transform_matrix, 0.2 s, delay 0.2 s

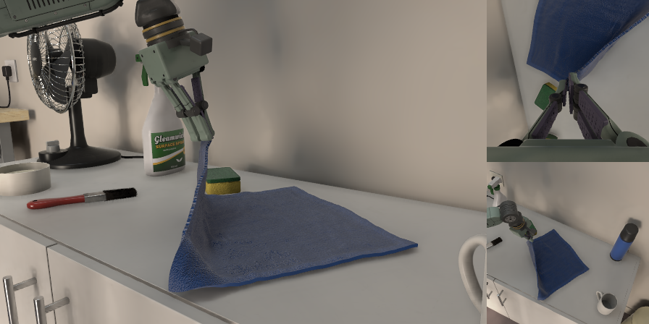R 468 -632 139, 2 -32 -95, -51 81 -29, 2. Camera -233 -536 236, 95 -22 -21, -23 -97 -2
matrix: -0.858 -0.514 0.020 0.468 -0.492 0.808 -0.323 -0.632 0.150 -0.286 -0.946 0.139; gripper: 0.002

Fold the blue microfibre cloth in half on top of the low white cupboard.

matrix: -0.684 -0.725 0.082 0.488 -0.691 0.607 -0.393 -0.681 0.235 -0.326 -0.916 0.127; gripper: 0.000
